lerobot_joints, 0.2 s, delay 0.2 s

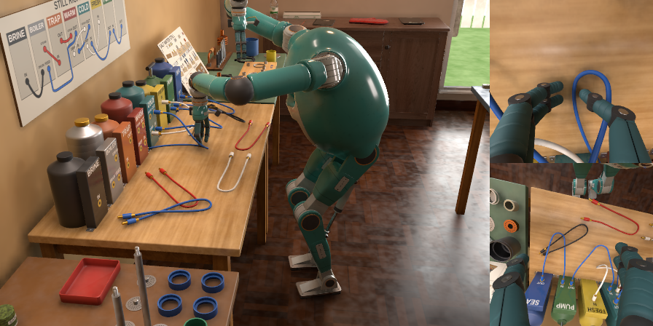R joints 113 72 -40 128 125 -112 2, 327 -176 300, 0 0 -100, 0 100 0, 126, tips 0 -75 146, 12 74 147, -12 74 147. L joints 104 49 -80 97 86 -83 -39, 510 93 29, 1 3 -100, 34 94 3, 24, tips 0 21 146, 12 -20 147, -12 -20 147. Torso joints 401. Base. Camera 525 1862 821, -9 -89 -45, -99 11 -2
{"right_j1.pos": 113.4, "right_j2.pos": 72.4, "right_j3.pos": -39.9, "right_j4.pos": 127.6, "right_j5.pos": 125.3, "right_j6.pos": -111.6, "right_j7.pos": 1.6, "right_grip.pos": 100, "right_thumb_x.pos": 0.0, "right_thumb_y.pos": -74.9, "right_thumb_z.pos": 145.6, "right_index_x.pos": 11.5, "right_index_y.pos": 73.6, "right_index_z.pos": 146.7, "right_middle_x.pos": -11.5, "right_middle_y.pos": 73.6, "right_middle_z.pos": 146.7, "left_j1.pos": 103.7, "left_j2.pos": 49.3, "left_j3.pos": -79.6, "left_j4.pos": 97.2, "left_j5.pos": 86.2, "left_j6.pos": -82.8, "left_j7.pos": -38.9, "left_grip.pos": 19, "left_thumb_x.pos": 0.0, "left_thumb_y.pos": 20.7, "left_thumb_z.pos": 145.6, "left_index_x.pos": 11.5, "left_index_y.pos": -20.1, "left_index_z.pos": 146.5, "left_middle_x.pos": -11.5, "left_middle_y.pos": -19.8, "left_middle_z.pos": 146.6, "t1.pos": 400.7, "forward.pos": 0.0, "left.pos": 0.0, "turn_left.pos": 0.0}

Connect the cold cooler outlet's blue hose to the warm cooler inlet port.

{"right_j1.pos": 113.4, "right_j2.pos": 72.4, "right_j3.pos": -39.9, "right_j4.pos": 127.6, "right_j5.pos": 125.3, "right_j6.pos": -111.6, "right_j7.pos": 1.6, "right_grip.pos": 100, "right_thumb_x.pos": 0.0, "right_thumb_y.pos": -74.9, "right_thumb_z.pos": 145.6, "right_index_x.pos": 11.5, "right_index_y.pos": 73.6, "right_index_z.pos": 146.8, "right_middle_x.pos": -11.5, "right_middle_y.pos": 73.6, "right_middle_z.pos": 146.8, "left_j1.pos": 102.8, "left_j2.pos": 48.8, "left_j3.pos": -80.0, "left_j4.pos": 96.3, "left_j5.pos": 85.3, "left_j6.pos": -81.9, "left_j7.pos": -39.4, "left_grip.pos": 18, "left_thumb_x.pos": 0.0, "left_thumb_y.pos": 20.8, "left_thumb_z.pos": 145.7, "left_index_x.pos": 11.5, "left_index_y.pos": -20.0, "left_index_z.pos": 146.9, "left_middle_x.pos": -11.5, "left_middle_y.pos": -19.6, "left_middle_z.pos": 146.8, "t1.pos": 400.7, "forward.pos": 0.0, "left.pos": 0.0, "turn_left.pos": 0.0}
